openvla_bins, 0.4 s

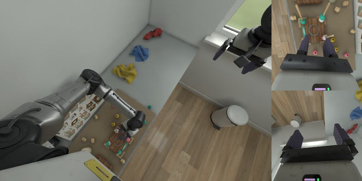R 345 -105 412, 0 38 93, -83 -52 21, 94. L -77 275 730, -52 66 53, -62 -73 30, 43. Base. Camera 1790, 0 -38 -92

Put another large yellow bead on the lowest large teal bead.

128 128 128 128 128 128 255 110 115 200 127 140 156 118 128 128 128
